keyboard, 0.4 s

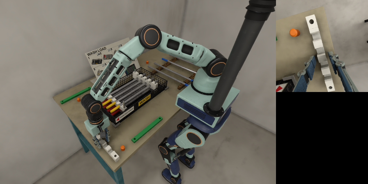R -193 715 432, 0 100 0, -71 0 -71, 42. Base. Camera 752, -1 65 76, 100 1 0

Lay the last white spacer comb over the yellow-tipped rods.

> f8
